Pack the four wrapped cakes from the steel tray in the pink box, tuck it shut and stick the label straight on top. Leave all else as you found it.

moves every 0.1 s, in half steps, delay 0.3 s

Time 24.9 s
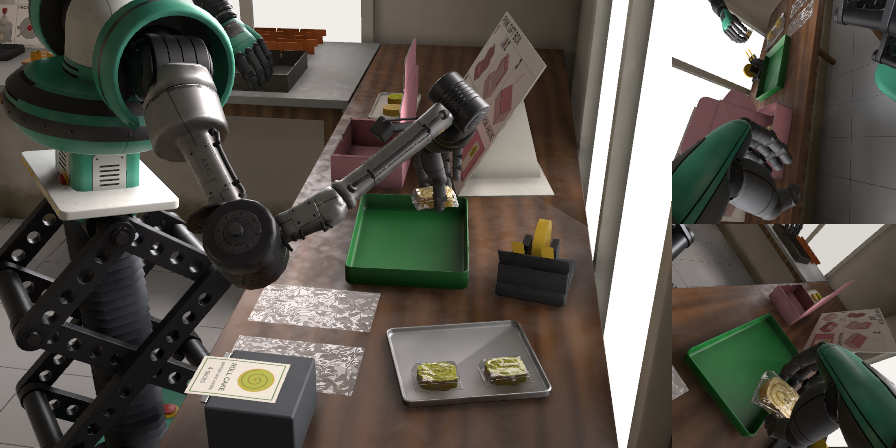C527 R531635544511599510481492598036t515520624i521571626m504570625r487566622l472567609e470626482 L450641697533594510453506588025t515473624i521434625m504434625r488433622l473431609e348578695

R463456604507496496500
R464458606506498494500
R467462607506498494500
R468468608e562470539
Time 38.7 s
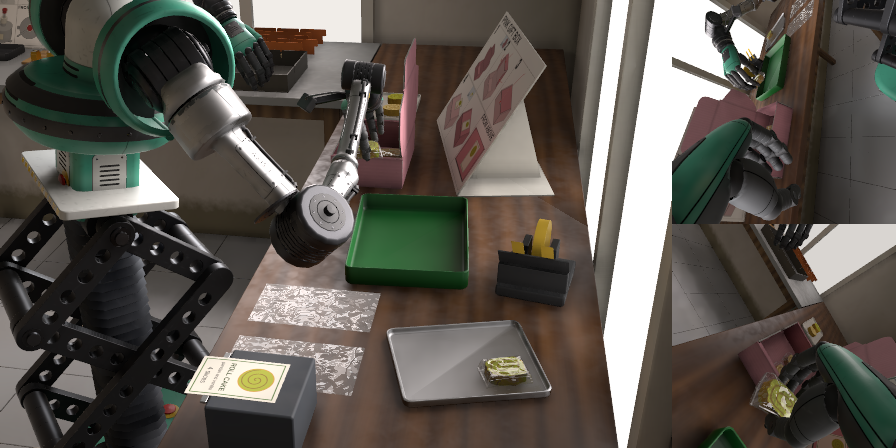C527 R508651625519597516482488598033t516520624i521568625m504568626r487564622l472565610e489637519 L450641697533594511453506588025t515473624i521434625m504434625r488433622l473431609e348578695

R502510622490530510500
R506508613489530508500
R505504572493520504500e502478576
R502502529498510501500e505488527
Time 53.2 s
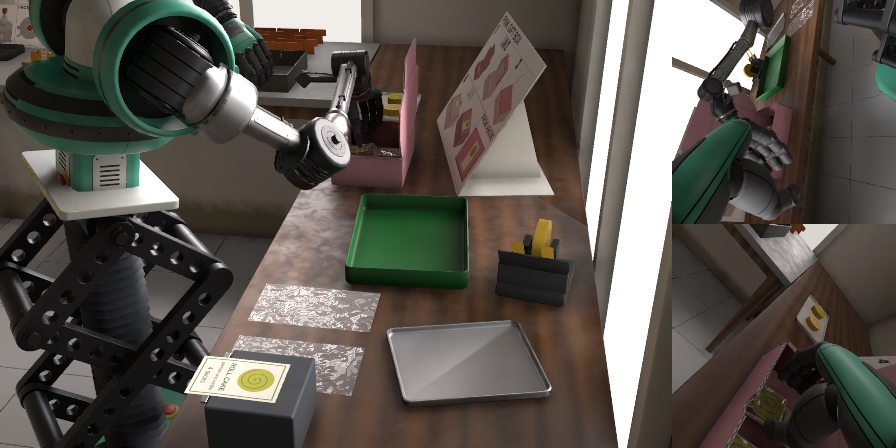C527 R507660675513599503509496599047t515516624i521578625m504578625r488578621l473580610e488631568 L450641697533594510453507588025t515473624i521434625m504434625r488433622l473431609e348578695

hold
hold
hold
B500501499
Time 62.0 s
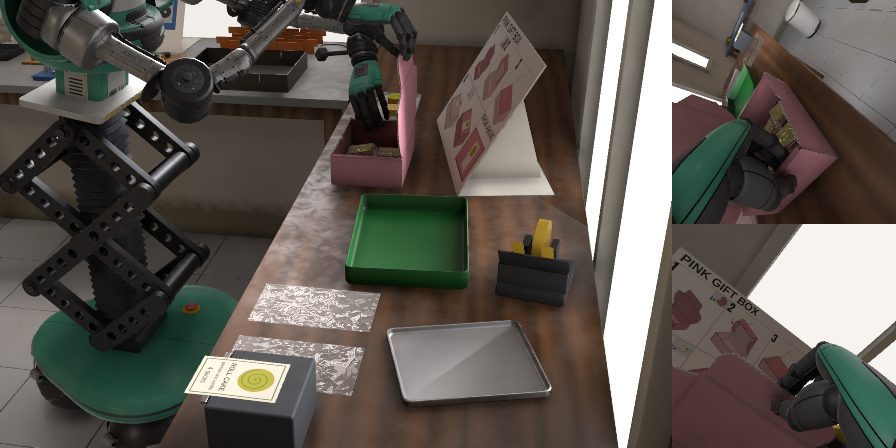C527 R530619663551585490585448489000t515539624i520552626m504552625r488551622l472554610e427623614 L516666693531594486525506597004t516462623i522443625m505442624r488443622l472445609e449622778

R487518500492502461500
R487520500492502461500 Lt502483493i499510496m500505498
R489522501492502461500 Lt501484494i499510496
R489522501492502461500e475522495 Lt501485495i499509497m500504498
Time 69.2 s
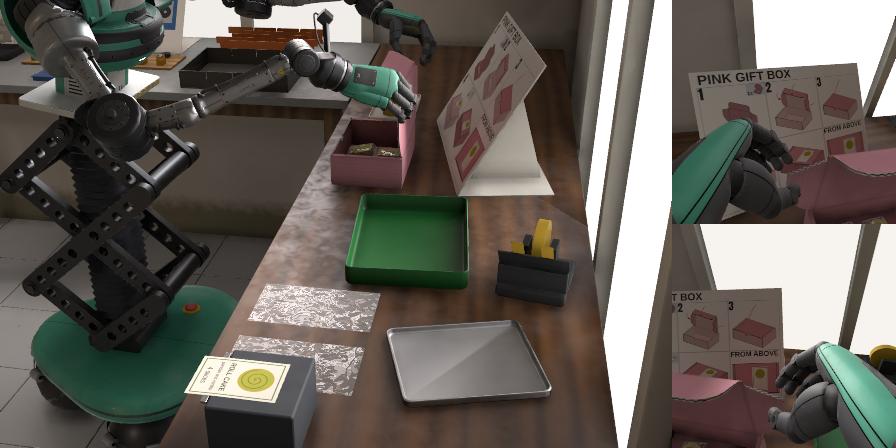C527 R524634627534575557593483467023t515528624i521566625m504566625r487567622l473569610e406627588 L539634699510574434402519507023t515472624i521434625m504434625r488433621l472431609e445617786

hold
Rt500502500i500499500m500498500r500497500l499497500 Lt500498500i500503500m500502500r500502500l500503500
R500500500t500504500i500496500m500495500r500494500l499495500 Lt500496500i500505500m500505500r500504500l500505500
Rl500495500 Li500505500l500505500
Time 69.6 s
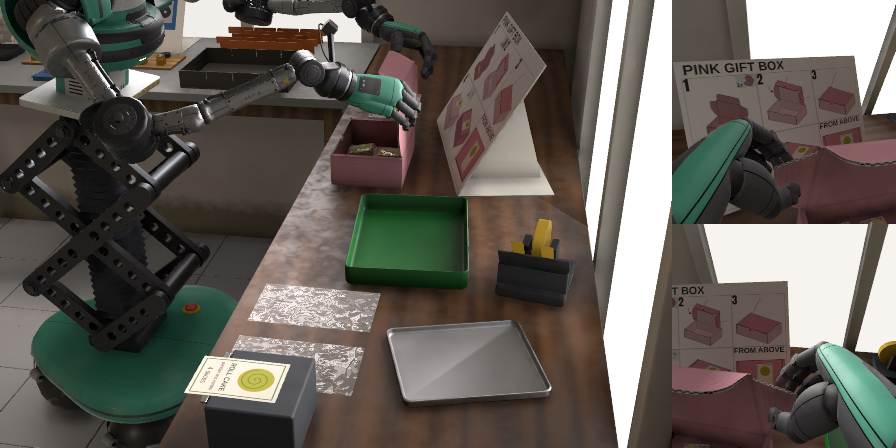C527 R526637630535574557593482467023t515528624i521566625m504566625r487567622l473569610e406628590 L539636696510574434402519507023t515472624i521434625m504434625r488433621l472431609e446619784

Rt500503500i500496500m500495500r500494500l500494500 Lt500497500i500506500m500505500r500504500l500506500
Rt500503500i500496500m500495500r500494500l500494500 Lt500497500i500506500m500505500r500504500l500506500
Rt500503500i500496500m500495500r500494500l500494500 Lt499497500i500506500m500505500r500504500l500506500
Rt500503500i500496500m500495500r500494500l500494500 Lt499497500i500506500m499505500r500504500l501506500
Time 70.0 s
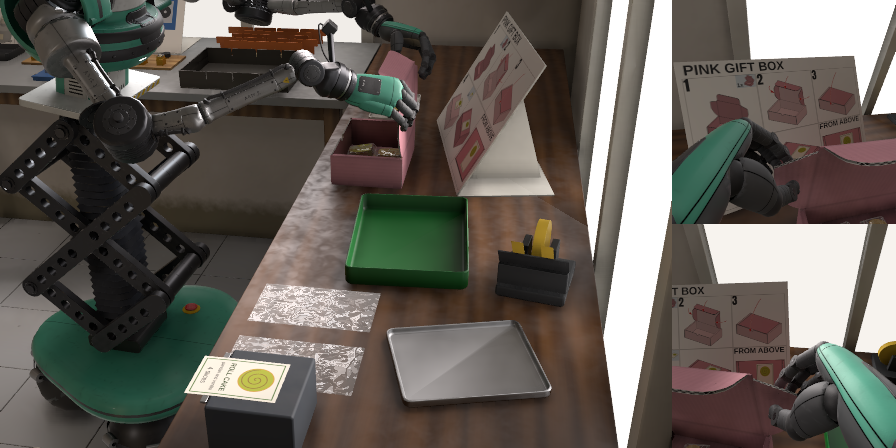C527 R526637630535574557593482467015t515531624i521562625m504561625r487561622l472563610e406628590 L539636696510574434402519507014t516468624i521440626m504439625r488437621l472437609e446619784

Rt500503500i500496500m500495500r500494500l500494500 Lt500497500i500506499m499505500r500504500l501506500
Rt500504500i500496500m500495500 Lt500496500i499505499m500505500r500504500
Ri500496500m500496500 Lm500504500r500504500
Rt500500501i500495500 Lt500499500i500501500m500501500r500505500l500502500
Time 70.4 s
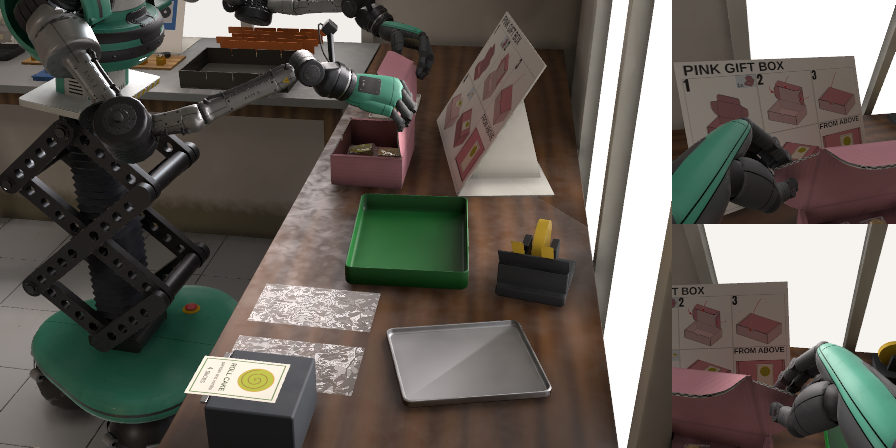C527 R526637630535574557593482467006t515535624i521557625m504555625r487554622l472555610e406628590 L539636696510574434402519507004t515465624i522446626m504445625r488442621l473445610e446619784

Rt500501500i500498500m500499500r500498499l500498500 Lt500498499i500502499r500509500l500504500
R500500500500502500500t500503499i500500499m500499499l500497500 L500500500500498500500r500507500
R498500501501510502500t500504498 L502500499501490502500t500497499i500503499m500502499
R495500503501520502500t500506499i500499500m500498500l500497499 L499500498500480504500t500496499r500501500
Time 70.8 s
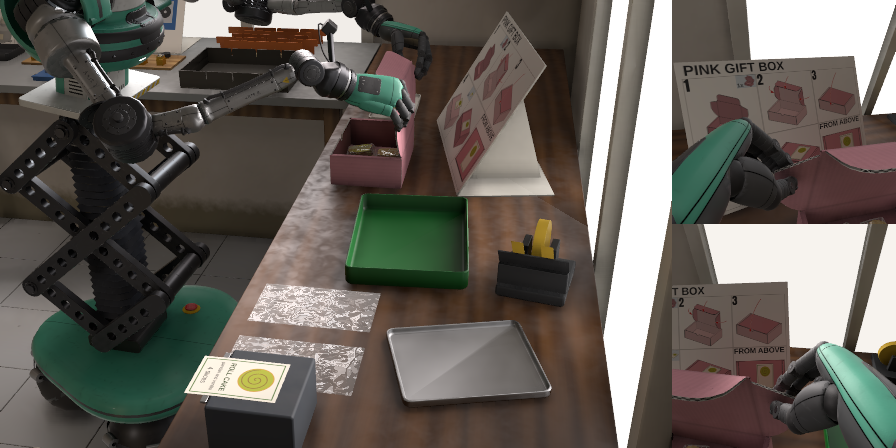C527 R526637629535574557593482467002t515535625i521552625m504552626r487552622l472553610e406628590 L539636696510574434402519507001t515464624i521448626m504447626r487448622l473448610e446619784

R491500505499530498500t500505499 L492500498501470502500l500501500
R488500507498538496500m500497499 L487500498500464496500
R487500509497540495500r501498499 L485500497499460494500e489530488
R487500509497540495500 L484500495499460494500
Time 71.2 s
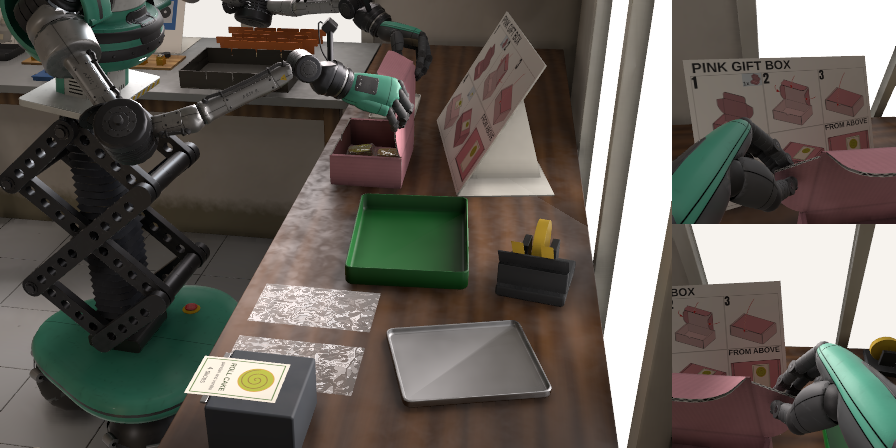C527 R525637630542574552588482456001t515537625i521553625m504552626r487552622l472549609e405631592 L539636696517575436402518495000t515464624i521449625m504448625r487451622l473451609e445621783

R488500511497540495500 L485500492502460495500
R489500513498540496500e508524541 L484500491502460495500
R488500516502538504500 L483498489501462502500t501497500i500501500r501503499
R489498517505538509500 L482498487499464512500
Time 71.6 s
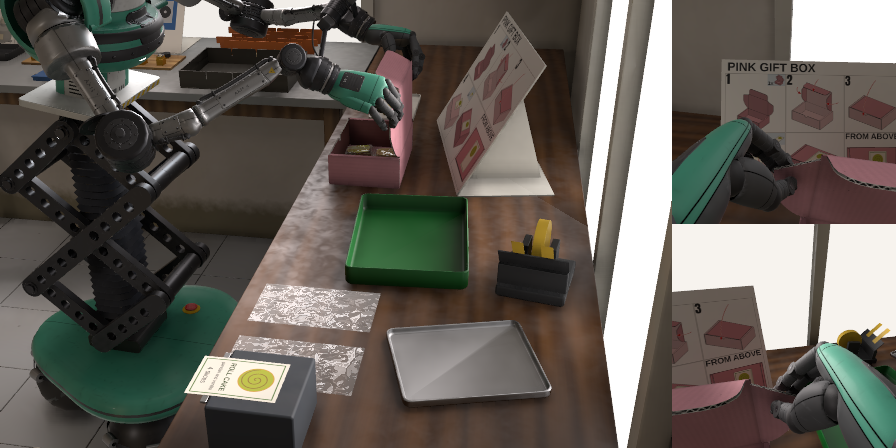C527 R523637630558573535569477431001t514536625i521552625m504552626r487554623l472549609e404638598 L537636696540574445409522465001t514464624i521449625m503447626r487450623l473451609e443627779

R492498518508538514500 L485496485500464516500
R494498522510536515500 L487498484498464517500
R494500519516532516500e540484535 L487498484493468520500
R494500519520528516500e540474519 L487498484488472525500
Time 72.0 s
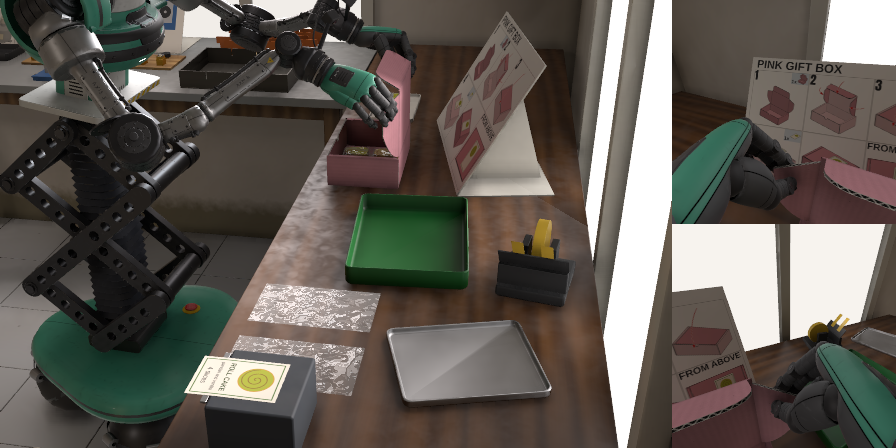C527 R521637632561576521550484415000t514538624i521553626m504552626r487553622l472549609e408640607 L535636695547577456420516442002t514464625i522449626m503446627r487449623l473451609e445632770

R495498516523526517500t502503500r500499500e537470514 L490498485484474525500t503497499
R496500518525526516500e534478525 L490498485483474523500
R498500517527526513500 L490498485482472521500
R496500518528528510500 L490498485479472520500
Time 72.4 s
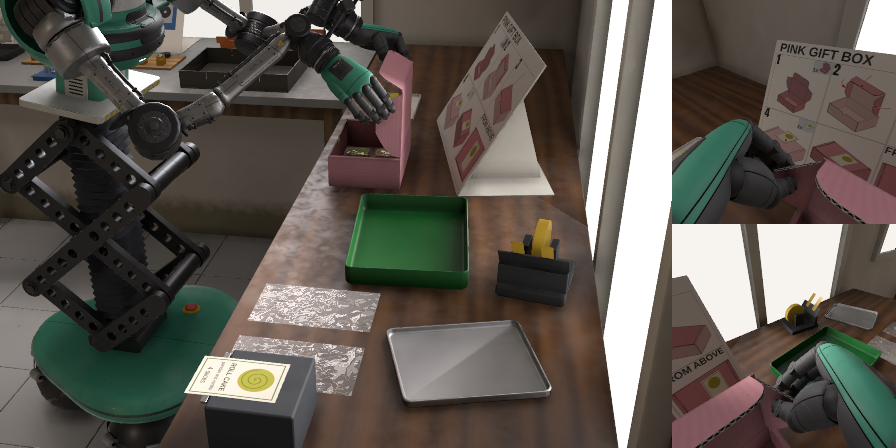C527 R520637635557580520532501405000t515538625i521554626m504552626r487551622l472549609e415636612 L532636693544580458432499426001t515463625i522449626m503446626r487450623l473451609e449633759

R496502518527528504500 L490498485476472515500e506502460
R494502519525528500500 L490500485475470509500e499506469
R493504520524528494500 L487502484474470503500
R489506517523528488500 L483506486476474497500t499497499
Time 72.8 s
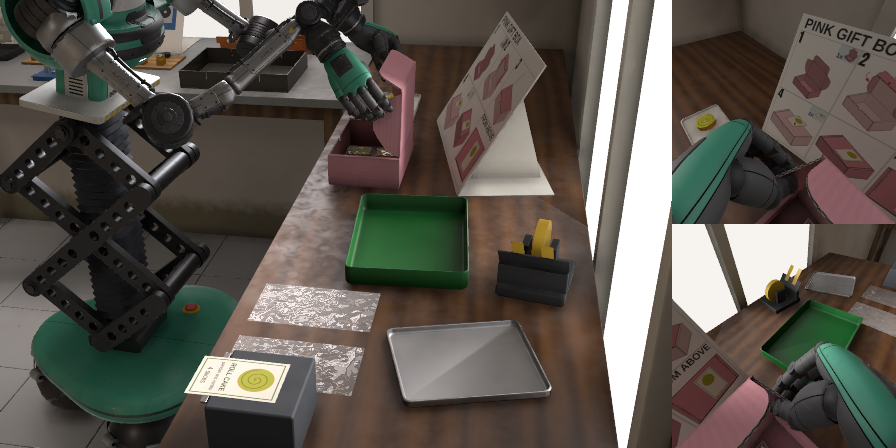C527 R519637638558578524513520403000t515537625i521554626m504552626r487551622l472549609e419635619 L530636691543578455449479416001t516464625i522448626m503447626r487451623l473451609e450634751

R479514516512518475500 L472512495480484484500
R466522514500506466500 L462520502486494469500
R459528513495500462500 L457526505489500463500
R461532512494498460500 L459530504491502462500
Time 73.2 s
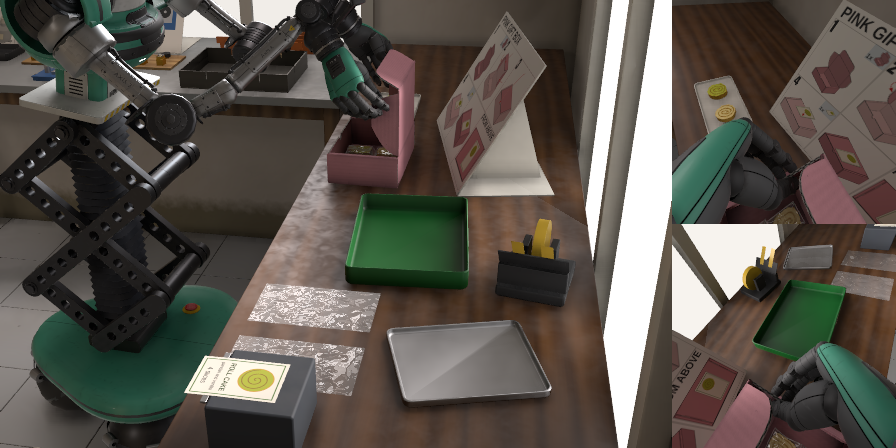C527 R517638640568570523500531405002t516536625i521553626m504553626r487551622l472549609e417638624 L528637689553570452462469413002t516465625i522447626m503447626r487451622l473451609e447638748

R465538510492498461500e422540469 L463534504491502462500e439526560
R468542508492498461500e425532466 L465538503490504460500e441520559
R470548507492496464500e426526468 L466544505492506461500e441514559
R472552506491492466500t499506498e431520469 L469548505494508464500
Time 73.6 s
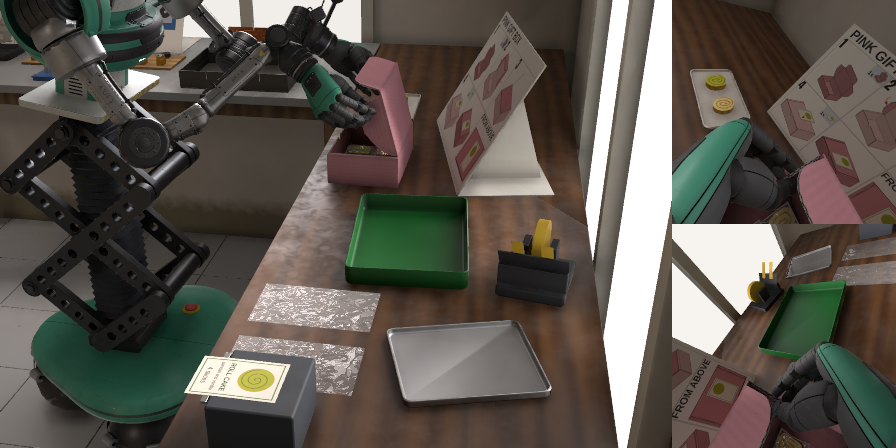C527 R510642642585550520508524403002t516535626i521553625m504552626r487551622l472549609e401649619 L521642691570550449455475414002t516465625i522448626m503447626r487451622l473451609e434646759

R481536506493494479500 L479532502497508477500
R491520505498496492500 L490516499
hold
hold
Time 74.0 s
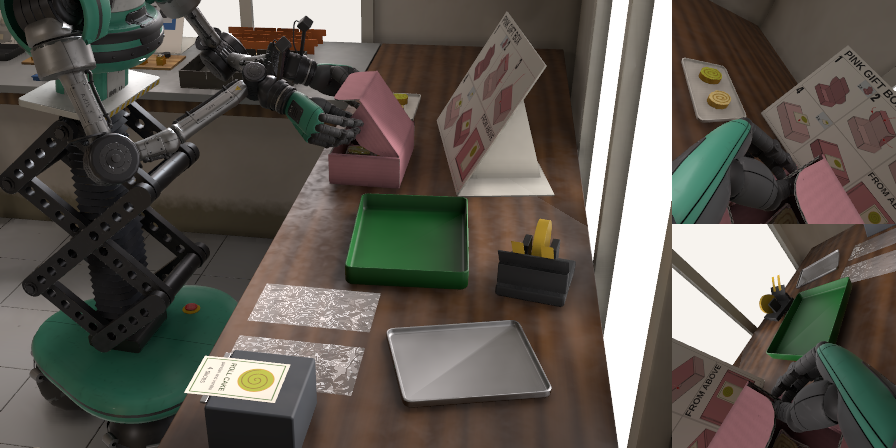C527 R504649643593531520515516402002t515536625i521553625m504553626r487551622l472549609e389653613 L515649692577531445447484417002t515465625i522447626m503447626r487452622l473451609e424648769

Rt500504499i500499500m500497499 L500502496
R501504502t500501500m500499500
Rt500499500i500501500m500501500r500501500
Rt500499500m500501500r500502500l500502500
Rt500498500i500502500m500502500r500503500l500503500
Rt500497500i500503500m500502500r500503500l500504500
Rt500495500i500508500m500508500r500507500l500507500
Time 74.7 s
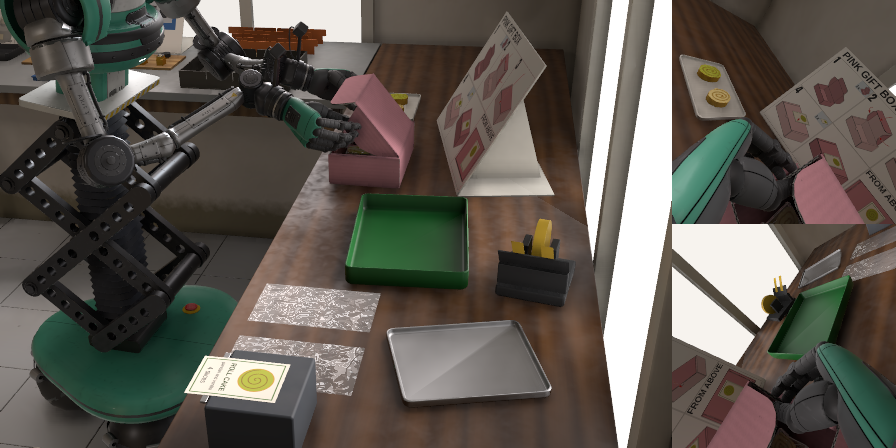C527 R504650643593530520516516403005t516534625i521554626m504554627r487552622l472549609e388653613 L515649692577530444446484417003t515465625i522447626m503447626r488452622l473451609e424648769

Rt500493499i500512499m500509498r500511500l500511500
R500500500t500496499i500509499m501511498r500510500l499511500
Ri500504500m501509498r500507500l500508501
Rm500503500l500507501 Li499504499
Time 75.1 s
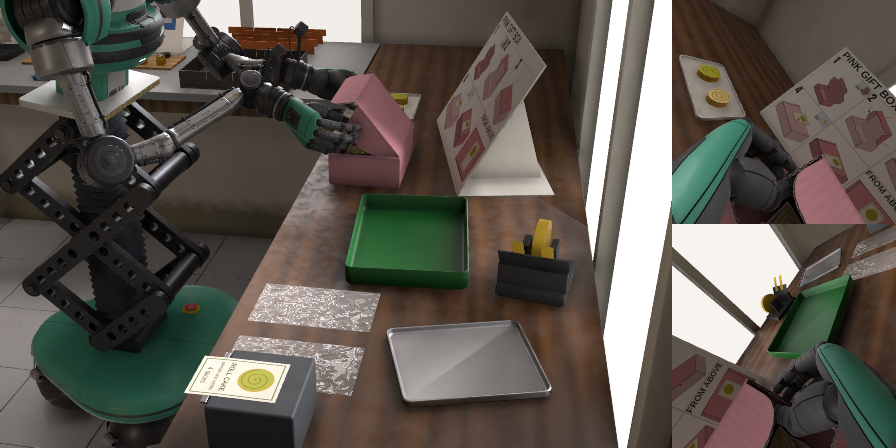C527 R504650643593531521516516403017t515529625i522562626m504562626r487560622l472557609e388653613 L515649692577530444446484417003t515465625i522447626m503447626r488452622l473451609e424648769

Rt500501500m500498501r500501500
hold
hold
R496498500r500499499
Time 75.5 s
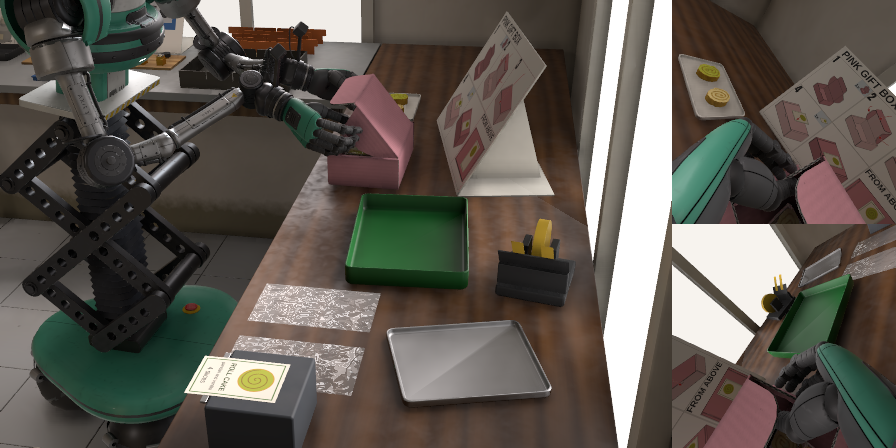C527 R504650643593531521516516403024t515528624i522566626m504567625r487567622l472568610e388653613 L515649692577530444446484417002t515465625i521449626m503447626r488453622l473451609e424648769

R480494497m499498500
R466488491m499498499
R458480482
R461472474
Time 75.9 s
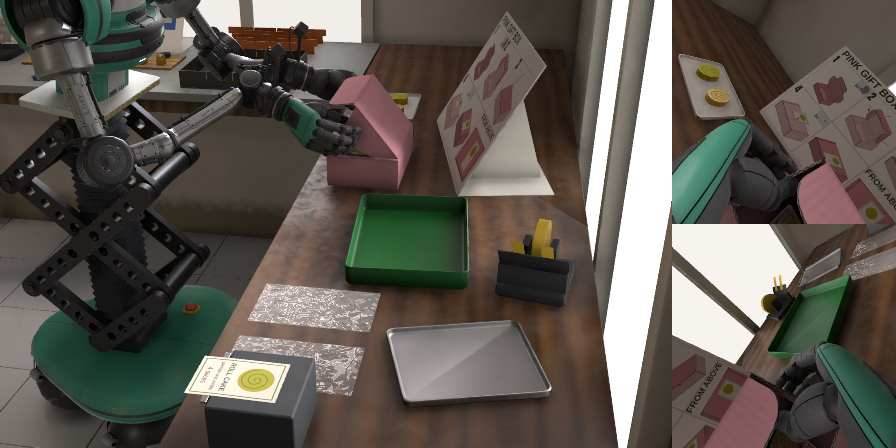C527 R503650643593531521516516403023t515528624i521566626m504566626r487566621l472568610e387653612 L515649692577530444446484417002t515465625i521449626m503447626r488453622l473451609e424648769

R473466462495494503500e479484452
R486462458490484507500
R499466464485478515500
R505476479483472518500
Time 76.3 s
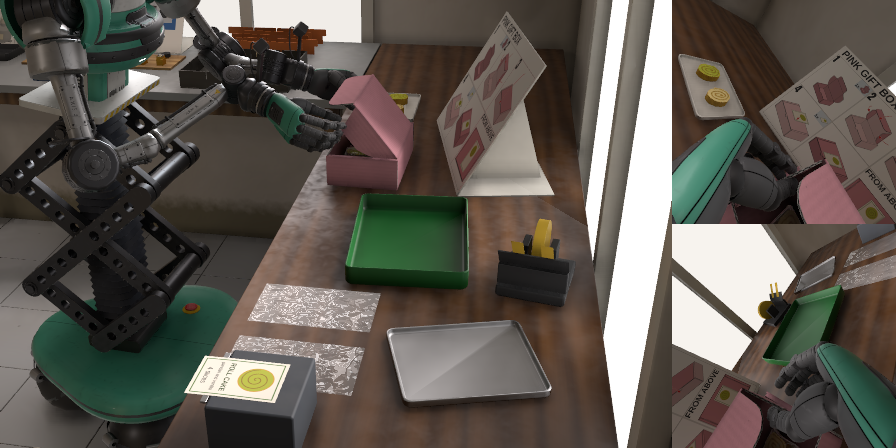C527 R495645638592532522518515403022t515528624i521566626m503565625r487566621l472568610e381652606 L515649692577530444446484418002t515465625i521449626m503447626r488453622l473451609e424648769

R508480489481470519500
R510480493481470519500
R511478494481472519500
R512478496481472519500
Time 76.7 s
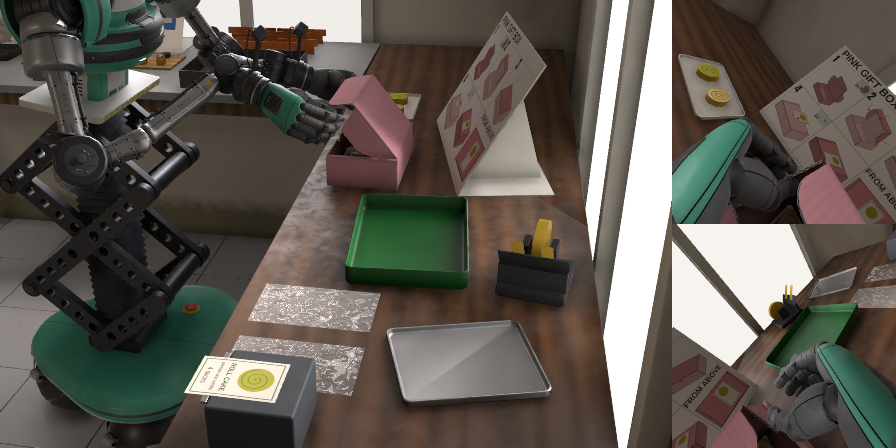C527 R495639633581547535536506407022t515528624i521566626m503565625r487566621l472568610e382645595 L515649692577530444446484418002t515465625i521449626m503447626r488453622l473451609e424648769

R513478500481470519500e531458465
R517480502482470521500t500497500i500502500m501503501r500503500l500503500
R518480504482472521500t500491500i500508500m501509501r500509500l500508500
R518478508482472521500t500486500i499513500m500514500r500512501l500513500
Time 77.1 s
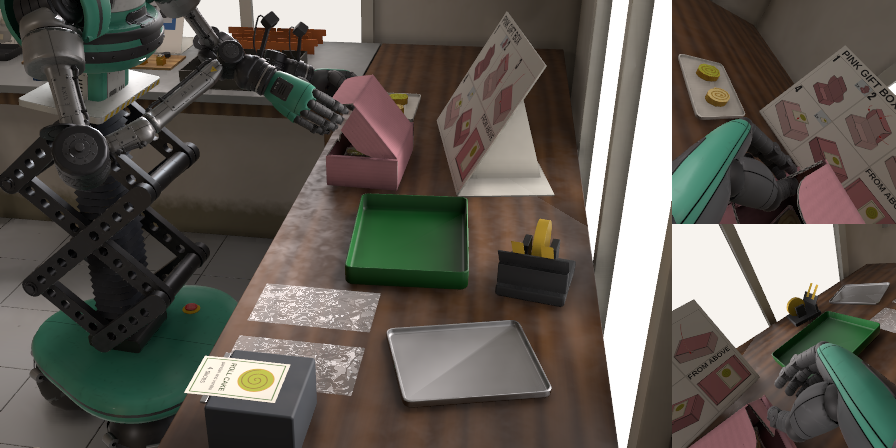C527 R497636633568560542552501414022t515528624i521566626m503565625r487566621l472568610e387638588 L515649692577530444446484418002t515465625i521449626m503447626r488453622l473451609e424648769

R519478510482472521500t500485500i499514500m500515500r500513501l501512500
R521480514482470521500r500510500l501508499
R521482518482472521500i500505500l500505499
R522482520483472523500
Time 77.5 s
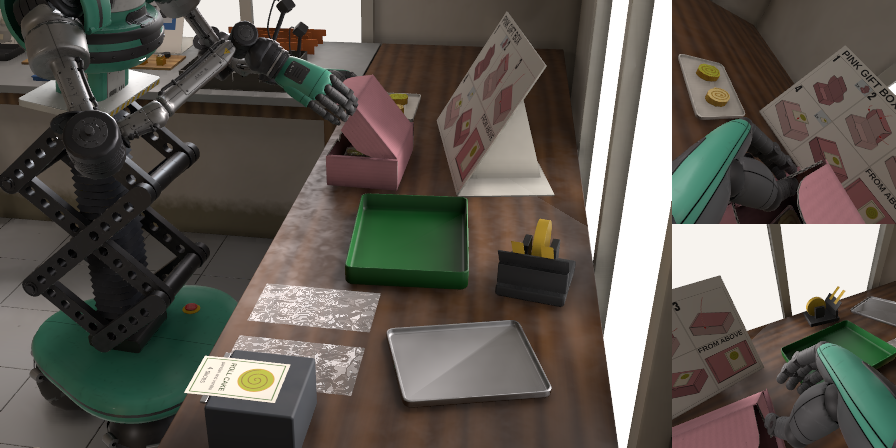C527 R500632634549575545568500426047t515516624i521578626m504578625r487578622l472581610e396631585 L515649692577530444446484418002t515465625i521449626m503447626r488453622l473451609e424648769

R524484523483472523500
R523486526483472523500
R523488531483472523500
R524490535483472523500 Lt499495499i500501499
